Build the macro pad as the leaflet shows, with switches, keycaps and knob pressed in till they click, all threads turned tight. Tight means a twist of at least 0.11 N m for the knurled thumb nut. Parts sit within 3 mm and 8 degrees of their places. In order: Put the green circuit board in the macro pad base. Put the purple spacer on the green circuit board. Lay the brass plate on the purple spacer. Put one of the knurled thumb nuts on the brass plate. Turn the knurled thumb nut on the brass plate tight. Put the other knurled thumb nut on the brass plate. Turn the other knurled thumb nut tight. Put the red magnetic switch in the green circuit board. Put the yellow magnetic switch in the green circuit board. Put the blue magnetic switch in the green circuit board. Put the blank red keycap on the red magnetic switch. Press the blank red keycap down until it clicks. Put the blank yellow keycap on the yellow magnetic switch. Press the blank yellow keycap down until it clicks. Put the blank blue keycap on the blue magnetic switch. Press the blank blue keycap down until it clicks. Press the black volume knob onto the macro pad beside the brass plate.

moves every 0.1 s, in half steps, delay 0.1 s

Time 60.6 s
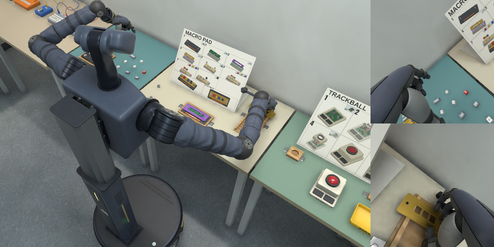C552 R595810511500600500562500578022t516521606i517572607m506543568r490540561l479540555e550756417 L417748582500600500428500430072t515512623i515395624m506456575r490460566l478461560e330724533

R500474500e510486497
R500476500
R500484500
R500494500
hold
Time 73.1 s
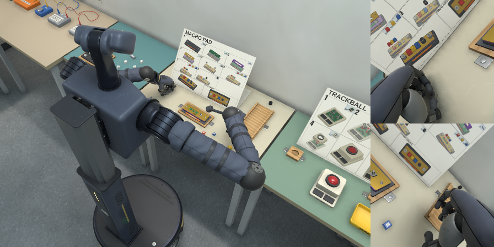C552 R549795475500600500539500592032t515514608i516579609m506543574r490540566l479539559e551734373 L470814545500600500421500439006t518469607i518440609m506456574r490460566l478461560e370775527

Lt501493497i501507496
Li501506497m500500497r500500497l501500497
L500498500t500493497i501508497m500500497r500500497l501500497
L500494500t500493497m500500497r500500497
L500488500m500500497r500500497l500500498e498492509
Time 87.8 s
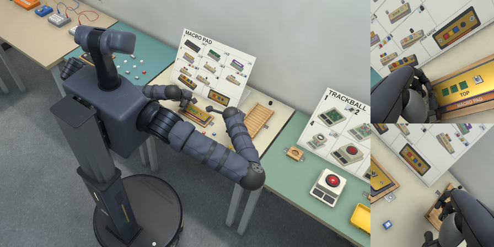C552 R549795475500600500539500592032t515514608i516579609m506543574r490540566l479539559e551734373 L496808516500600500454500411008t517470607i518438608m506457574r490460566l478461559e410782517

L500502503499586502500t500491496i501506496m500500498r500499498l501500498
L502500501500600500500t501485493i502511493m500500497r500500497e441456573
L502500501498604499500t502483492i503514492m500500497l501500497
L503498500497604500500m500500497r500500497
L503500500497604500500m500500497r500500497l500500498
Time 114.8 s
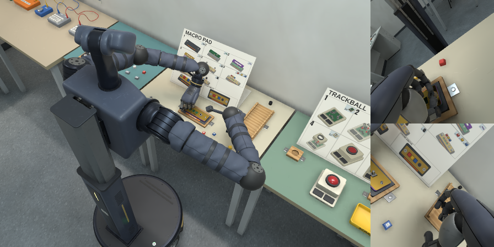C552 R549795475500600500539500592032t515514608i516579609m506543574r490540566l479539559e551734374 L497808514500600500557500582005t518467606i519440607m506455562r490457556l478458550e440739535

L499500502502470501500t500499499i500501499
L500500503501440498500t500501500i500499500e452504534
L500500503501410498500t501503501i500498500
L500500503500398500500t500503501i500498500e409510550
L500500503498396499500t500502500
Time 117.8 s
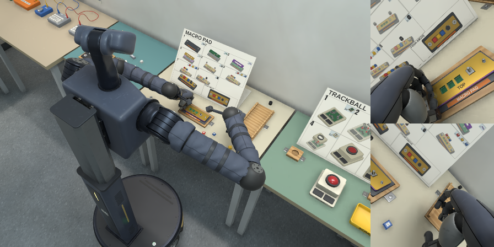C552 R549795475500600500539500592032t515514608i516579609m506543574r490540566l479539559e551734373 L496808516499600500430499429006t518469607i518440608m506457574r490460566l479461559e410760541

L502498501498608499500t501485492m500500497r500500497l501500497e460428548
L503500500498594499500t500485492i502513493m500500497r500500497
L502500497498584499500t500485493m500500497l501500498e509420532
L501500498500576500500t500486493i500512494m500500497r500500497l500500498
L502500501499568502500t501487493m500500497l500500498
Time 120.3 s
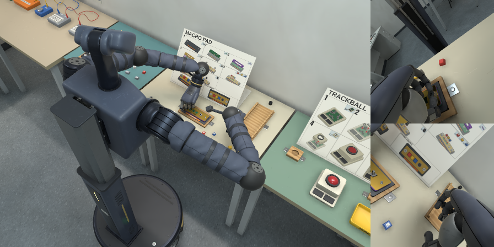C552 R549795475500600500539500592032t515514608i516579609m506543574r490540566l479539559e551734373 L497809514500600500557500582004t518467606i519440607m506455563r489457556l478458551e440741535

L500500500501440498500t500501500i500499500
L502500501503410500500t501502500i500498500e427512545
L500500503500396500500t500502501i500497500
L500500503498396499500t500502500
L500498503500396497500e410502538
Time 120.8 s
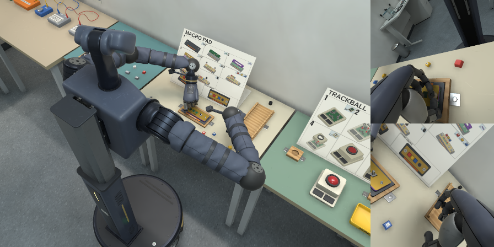C552 R549795475500600500539500592032t515514608i516579609m506543574r490540566l479539559e551734373 L497809515499600501497499600008t518469607i519438607m506455563r489457556l478458551e425744544

L499498504501400498500
L498500503500410500500
L498500503498420499500m500501504r500501502l500501502
L499500502500426497500m500501506r500502506l500501503e460502508
L497500500500428500500m500500507r500500505l501503504
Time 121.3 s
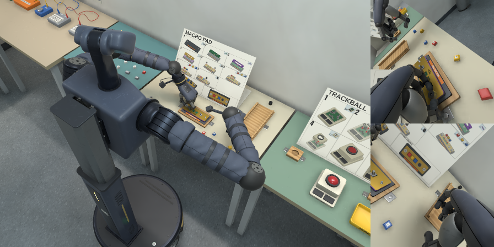C552 R549795475500600500539500592032t515514608i516579609m506543574r490540566l479539559e551734373 L497809516499600500421499561009t518470607i518437607m506456563r489458556l478459551e405743552

L497500500500428500500i499499501m500500506r500501503l501501505
L497500500500424500500m500500505r500500502
L499500502500414500500i499499500m500500504r500500502l500500503
L499500502501404498500r500500502
L499500502501396498500r500500502l500500502
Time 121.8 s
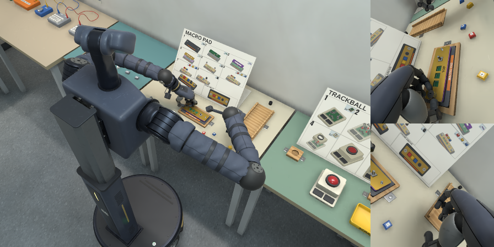C552 R549795475500600500539500592032t515514608i516579609m506543574r490540566l479539559e551734373 L496809516499600500400499493009t518470607i518436608m506456573r490459562l478461558e400752548

L499500502502394501500r500500502l501500501
L497500500502394501500e565554441
L497500498502402501500
L498500499502438501500r500501501
hold
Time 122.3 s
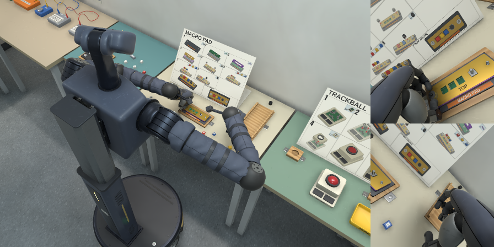C552 R549795475500600500539500592032t515514608i516579609m506543574r490540566l479539559e551734373 L496808516501600499448500414010t518471607i518436608m506456574r490459565l479461559e412768534

L498502499500496503500
hold
L500500500
L500500500502502501500t499496500i500504500
L500500503500512500500t500495500i501505500
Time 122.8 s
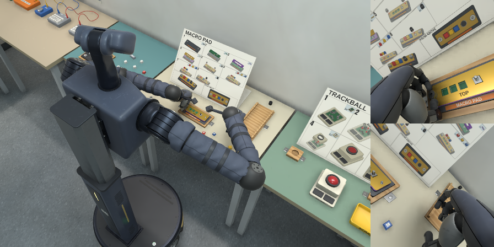C552 R549795475500600500539500592032t515514608i516579609m506543574r490540566l479539559e551734373 L496808516500600500457500410010t518470607i518436608m506456574r490460566l479461559e414769531

L500500503500526500500i501505500
L500500503500554500500t500499499i500501499e464472538
L502500504500578500500t500493496i501505497m500500498r500500498l500500499
L502500504500588500500t501487492i502511493m500500497r500500497l500500497
L503500502498592499500t501485492i503513493m500500497l501500497e452446549
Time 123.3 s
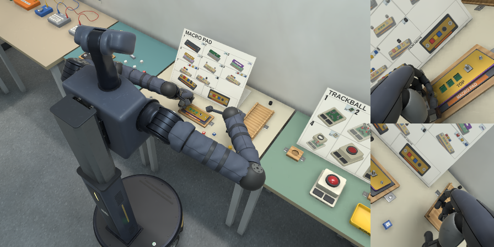C552 R549795475500600500539500592032t515514608i516579609m506543574r490540566l479539559e551734373 L496809516499600500426500432005t518468607i518440607m506456574r490460565l479461559e407764539

L503498502498592499500i503513493m500500497r500500497
L503498500500592500500m500500497r500500497l501499498
L502500497499586502500t501486493i497512494m500500497l500500498
L504500495497578500500t503487493i494510494m500500497r500500497l500500498e517430530
L501498498498556499500t504488494m500500497l500500498
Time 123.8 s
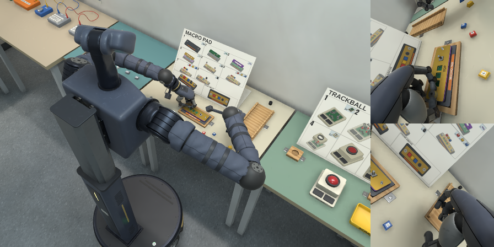C552 R549795475500600500539500592032t515514608i516579609m506543574r490540566l479539559e551734374 L497809516499600501401499510003t516467606i525441607m507456569r490460561l479460555e400749550

L502498504500524497500t504489495i500510495m500500497r500499497l500499498
Lt503490495i500509495m500500497l500499498
Lt502491495i500508495
Lt502492496i501507496m500499498r500499499l500499499
L502500501502510501500l500499499
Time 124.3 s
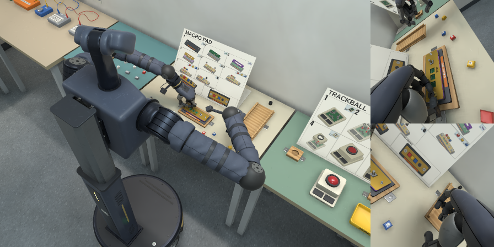C552 R549795475500600500539500592032t515514608i516579609m506543574r490540566l479539559e551734373 L497809516500600500406500535004t518467607i518440608m507456564r490459557l478460552e402742552

L500500500502524501500r500499499
L501498498500524500500t500492496r500499499l500499499e513484502
hold
hold
L500500500500498500500r500499500
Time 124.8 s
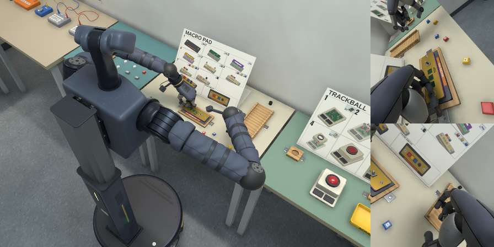C552 R549795475500600500539500592032t515514608i516579609m506543574r490540566l479539559e551734374 L497809516500600500412500547005t520467607i518440608m507455563r490458556l478458551e404740553

L500498500500488500500t500496498i501503498
L500500500499476502500t500501500i500500501r500501500
L498500499499454502500t501502500i500498500r500501500e483530493
L497500500502434501500t500503500i499497500
L497500500500420500500
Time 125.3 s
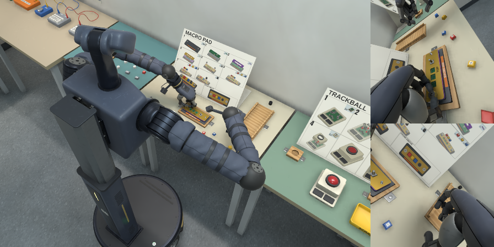C552 R549795475500600500539500592032t515514608i516579609m506543574r490540566l479539559e551734373 L497808516499600500404499529006t519469607i518440608m507455563r490458556l478458551e402743552

L498500503501408498500
L497500500503402500500i500499500m500501503r500501502l500501501
L497500500502400501500t499500500i500499500m500501506r500501503l501502505e542562454
L497500500500398500500r500501507l501503505
L497500498502398501500t499499500m500500506r500501506l501501505
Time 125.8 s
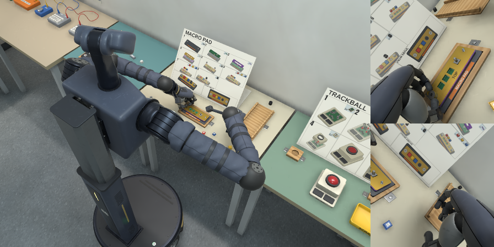C552 R549795475500600500539500592032t515514608i516579609m506543574r490540566l479539559e551734373 L496808516500600500415499447009t519471607i518437608m507456566r490459558l478459552e404759543

L495502496502418501500t499499500m500500505l500501504e558536448
L498502496502458501500r500500502l500500502
Lr500500502l500500502
hold
hold
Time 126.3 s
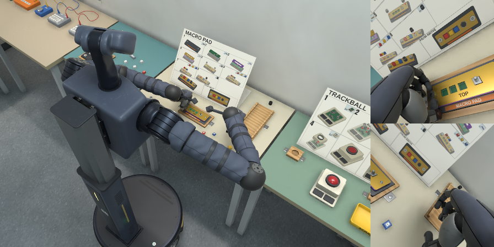C552 R549795475500600500539500592032t515514608i516579609m506543574r490540566l479539559e551734373 L496808516500600500457500410009t518470607i518436608m507456573r490460565l478461558e415767533

L499500502t500495500i501505500m500500502r500500501
L499500502500502500500
L499500502500504500500t500499500i501505500
L500500503500506500500t500501499i500501500
L502500501500508500500t501493496i501507496m500500498r500500499l501500499
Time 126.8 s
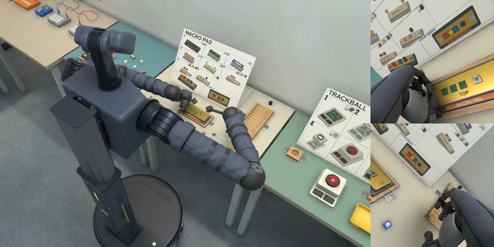C552 R549795475500600500539500592032t515514608i516579609m506543574r490540566l479539559e551734373 L496808516500600500455500411006t518469607i519440608m507456575r490460566l478461559e414767534

L500500500500518500500t501484492i502513492m500500497r500500497l501500497
L502500501500552500500t502479489i503516489m500500497
L502500501500586500500m500500497r500500497e446456553
L502500501500600500500t502479488i504518489m500500497r500500497l500500498
L503500500499604502500m500500497l500500498
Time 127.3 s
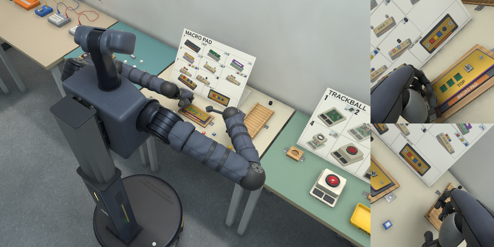C552 R549795475500600500539500592032t515514608i516579609m506543574r490540566l479539559e551734373 L496809516500600500425500433004t519467607i518441608m507456571r491460563l479461556e407762540

L503500500499604502500m500500497r500500497l500499498e468430546
L502500497498598499500t500480488m500500497r500500497l501499498e494418542
L501500498498560499500
L501500498498522499500i504519488m500500497r499499498l500499498
hold
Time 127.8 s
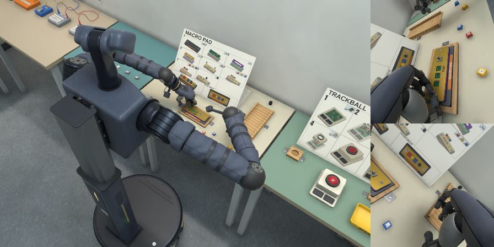C552 R549795475500600500539500592032t515514608i516579609m506543574r490540566l479539559e551734373 L497808516500600500401500511004t521467607i518441608m507456566r491460559l479460553e401745551

hold
L500500497500516500500t498480488i504519487m500499498r500499499l500499499
L500500497502534501500
L500502497500550503500
L500502497499560502500r500499499
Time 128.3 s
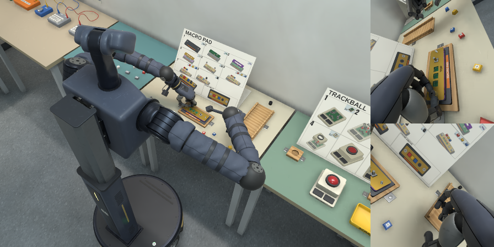C552 R549795475500600500539500592032t515514608i516579609m506543574r490540566l479539559e551734373 L497808516500600500403500525004t520467607i518441608m507455563r490459557l478458551e402742552

L500500497500546500500
L500500497500522500500
hold
hold
L500500497500498500500t499483490i504518488r500499500
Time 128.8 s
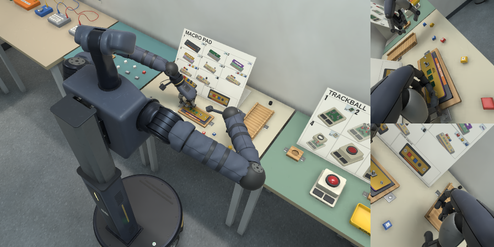C552 R549795475500600500539500592032t515514608i516579609m506543574r490540566l479539559e551734373 L497808516500600500415500553004t520467607i518441608m507455563r490458556l478458551e405738553

L500500497500492500500t499492496i502509496
L498500499500478500500t500501500i500499500r500501500
L498500499502462501500t500502500i500498500r500501500
L498502499502446501500t500503501i499497500e482526494
L497502500500432500500t500503500i499497500
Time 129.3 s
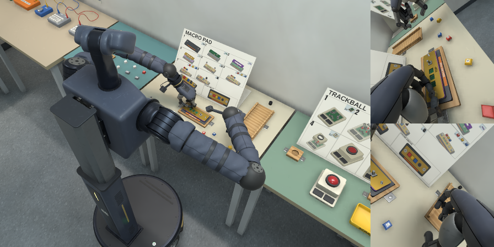C552 R549795475500600500539500592032t515514608i516579609m506543574r490540566l479539559e551734373 L497808516499600500408499538006t520468607i518439609m507455563r490458556l478458551e404738553

L496500502501420498500
L498500503501410498500i500498500
L500500503501402498500t501499500
L499498502503400500500i500499500e542562456
L497498500502400501500
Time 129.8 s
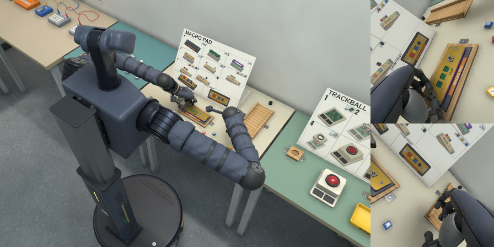C552 R549795475500600500539500592032t515514608i516579609m506543574r490540566l479539559e551734373 L496809516500600499407500463010t520471607i518437608m507455563r490458556l478458551e402755546

L498500499502400501500i500499500m500500501e566548444
L498500499502418501500
L498498499502458501500
Lt500500499
hold
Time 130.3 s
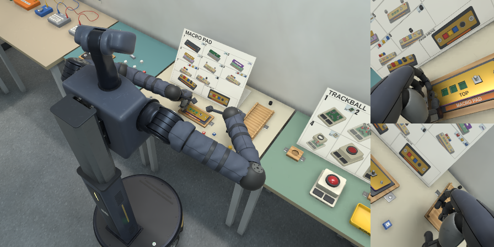C552 R549795475500600500539500592032t515514608i516579609m506543574r490540566l479539559e551734374 L496808516500600500457500410010t521470607i518435608m507455564r490458556l478458551e415765535

hold
L502500501500512500500t497499500i501505500m499501511r500501510l501503509
L503500500500528500500
L502500501500554500500i500505500m500501508l500502507e466474537
L500500503500578500500t499495498i500503498m500500501r500500501l500500501
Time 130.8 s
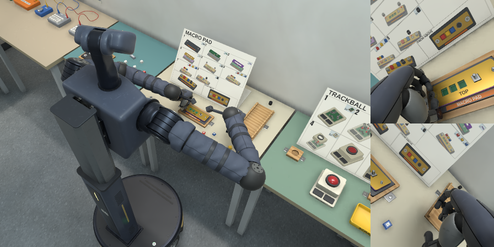C552 R549795475500600500539500592032t515514608i516579609m506543574r490540566l479539559e551734374 L496808516500600500448500414008t519470607i518439608m506457572r490460564l479461558e413764536

L500500503500588500500t500489495i501507495m500500497r500500497l500500498
L502500501500590500500t501484492i502511492e454444546
L502498501498592499500t500486493m500500497r500500497l501500497
L504498498497592500500t501486493i503513493m500500497r500500497
L504498495497584500500m500500497l501499497
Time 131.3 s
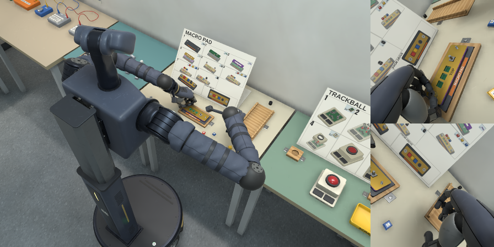C552 R549795475500600500539500592032t515514608i516579609m506543574r490540566l479539559e551734374 L496809516499600501401499486004t520467606i518440607m506456570r490460562l479461557e401748550

L504500495498576499500t498487494i502512494m500500497r500500497e518426526
L503498500500556497500t498488494m500500497l500500498
L502498504500526500500t499489494i497509494m500500497r499500497l500500498
L504498505500506500500t500490495m500500497l500500498
Lt500491495i501508495m500500497r500499498
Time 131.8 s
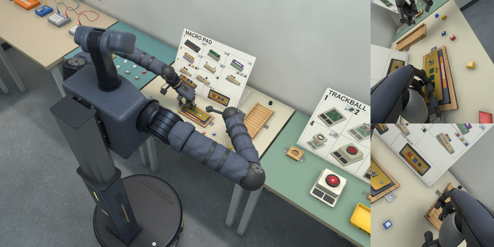C552 R549795475500600500539500592032t515514608i516579609m506543574r490540566l479539559e551734373 L497809515500600500406500535004t519467607i519440608m506456566r490460559l479460554e404737554

L502500507500500500500t500491496i501507496m500499498l500499499
Lt500492496l500499499
Lt499492496r499499499
L501500506502506501500l500499499
L501500506502522501500r499499499
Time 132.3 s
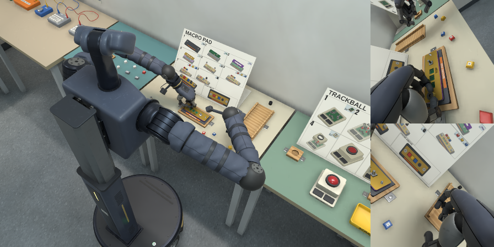C552 R549795475500600500539500592032t515514608i516579609m506543574r490540566l479539559e551734373 L497809515500600500406500535004t519467607i519441608m506455563r490459557l479459552e404737554

L504500505500524500500t499493496r500498499
L504500505500512500500e507492500
hold
hold
L502498504
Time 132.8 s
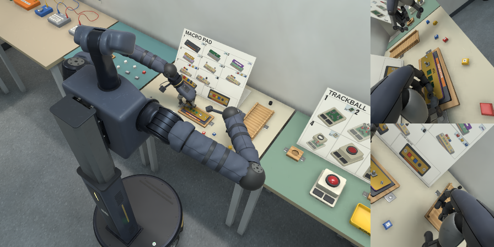C552 R549795475500600500539500592032t515514608i516579609m506543574r490540566l479539559e551734373 L497809515500600500412500547004t520467606i518441608m506455563r490457556l478458551e406735554

L502500501500500500500
hold
hold
hold
L500500500
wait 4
Lt497492497
hold
hold
L500500503500490500500t498494497i501506497
L501500506500474500500t499498499i500502499
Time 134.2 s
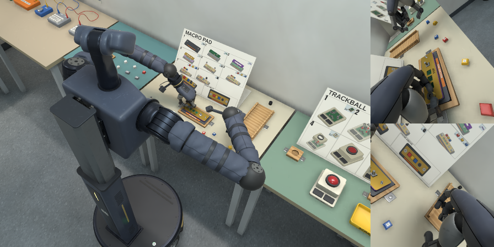C552 R549795475500600500539500592032t515514608i516579609m506543574r490540566l479539559e551734373 L497809515500600500411500546004t520467607i518441608m506455563r490457556l478458551e406735554

L501500506499454502500t501501500i500499500e481528496
L498500506500438503500t501502500i500498500
L498500506502426501500t500503500i500497500
L498500503501414498500
L498500499501404498500t500501500
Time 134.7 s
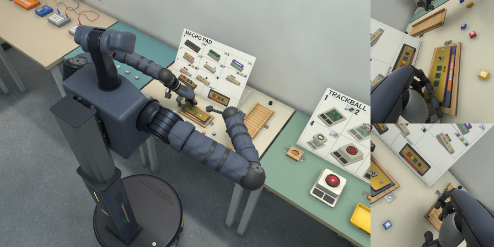C552 R549795475500600500539500592032t515514608i516579609m506543574r490540566l479539559e551734373 L497809516499600500400499495009t520470607i518438608m506455563r490457556l478458551e402743552

L498500499501400498500t499500500i500499500m500501504r500502504l500501503
L497500498500398500500t498499500m500500506r500501503e553558452
L498500496500398500500m500500506r500502507l501503504
L498500496502412501500m500500505l501502503
L498502496502452501500
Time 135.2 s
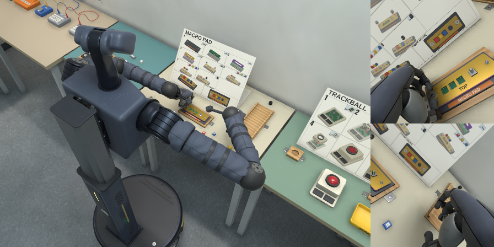C552 R549795475500600500539500592032t515514608i516579609m506543574r490540566l479539559e551734374 L496808516501600500451500413009t518470607i518437608m506456570r490459562l479461555e414763537

L498502496502486501500l500500502
hold
hold
hold
L503500500t500498500i500502500m500500503r500501503l501500502
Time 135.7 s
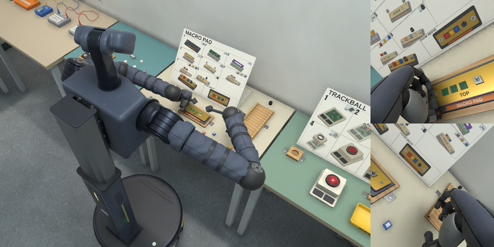C552 R549795475500600500539500592032t515514608i516579609m506543574r490540566l479539559e551734373 L496808516500600500457501410009t518470607i518436608m506456571r490459563l478461557e416764535

L503500500499502502500t499495500i500505500
L500500500500504500500t499498500i500505500
L499500502500504500500t500501500i500505500
L499500502500508500500t501497498i501504498r500500499e497490510
L502500501500518500500t502488494i502510494m500500497r500500497l500499498
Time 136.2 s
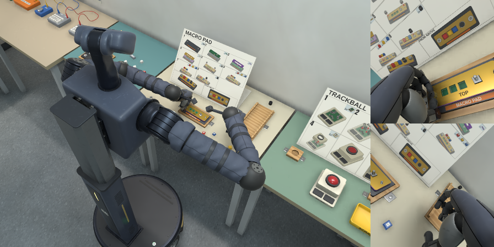C552 R549795475500600500539500592032t515514608i516579609m506543574r490540566l479539559e551734373 L496808516500600500454500411006t517469607i518440609m506456574r490460566l479461559e415764536

L502500501500552500500t502481489i503515489l500500497
L502500501500586500500t502480489i503516489m500500497r500500497l501500497
L504498501500600500500t501479488i503518488m500500497r500500497l501499498e441442553
L506498499499604502500m500500497r500500497l501499498
L504500498497606500500m500500497r500500497l500500498
